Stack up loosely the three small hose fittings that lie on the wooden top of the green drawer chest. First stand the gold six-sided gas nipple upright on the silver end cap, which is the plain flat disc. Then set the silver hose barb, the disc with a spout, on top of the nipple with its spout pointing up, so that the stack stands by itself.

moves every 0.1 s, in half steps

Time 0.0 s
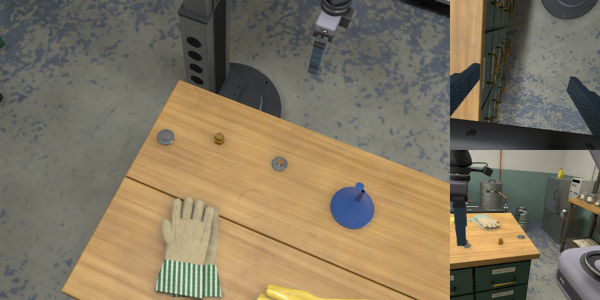C565 R564790456500600500540500592128e537689520

R500500500500500500495
R492502494498504498500
R479504487496512496489
R463506478494518494500
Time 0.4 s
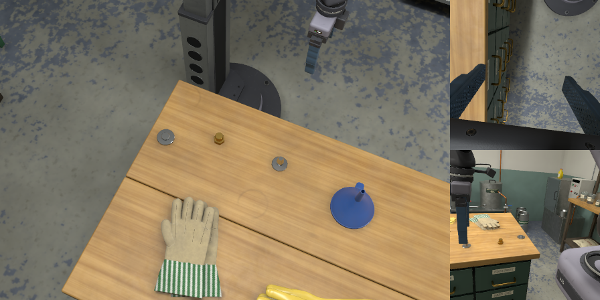C565 R561791454502600498545501589113e536688520

R446508469492522493487
R432510464490526493500
R419512459490528493488
R415514457489528491500
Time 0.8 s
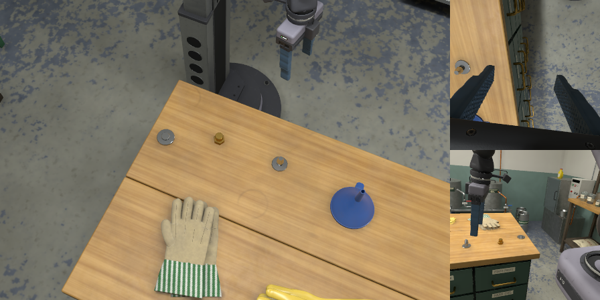C565 R545793446507599489562504578088e529687520

R415516455489526491487
R415516457490526493500
R415516457488528493487
R415520455488528493500
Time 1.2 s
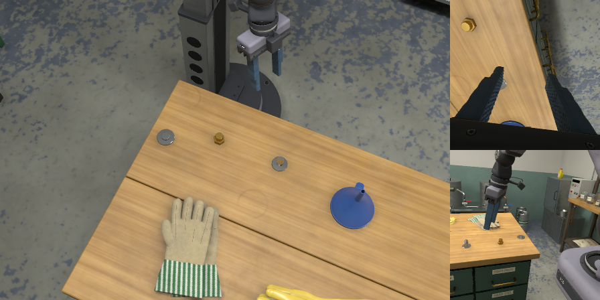C565 R526797436510597479578505563062e522688517

R417524457490528493494
R419528455490528493500
R421534457490526493500
R427544456488526493500
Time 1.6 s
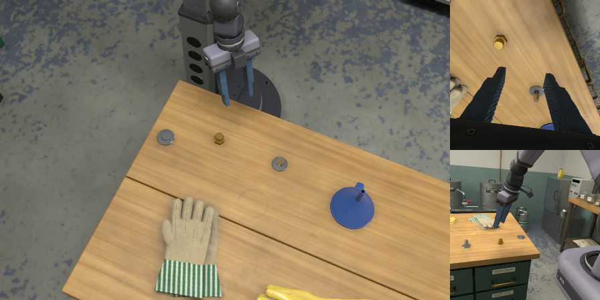C565 R508804427511595470589504545056e514693511

R433556458488528493500
R450558463490526493500
R470554470490524495500
R487544481492522494500
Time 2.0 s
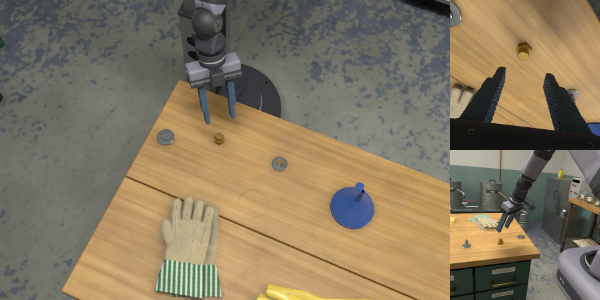C565 R499816419509591461596501526056e508701504

R497532488492518494500
R500516494494512496500
R500506498
hold
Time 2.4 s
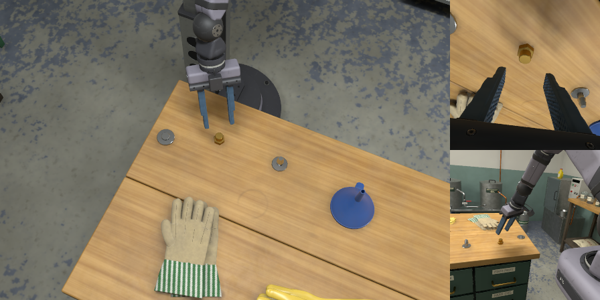C565 R498820418509590457598500519056e507703502

hold
R500514504
R498530504
R496546500
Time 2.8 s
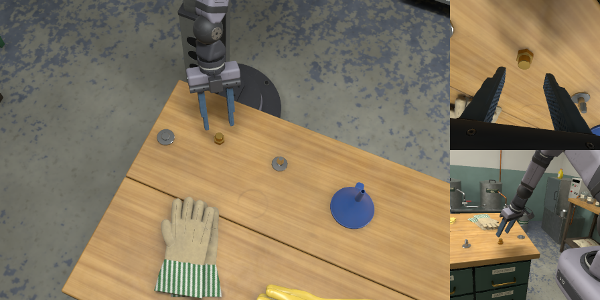C565 R498824419509590457598500519056e507704501

R498552494
R501546490
R503534488
R501522490
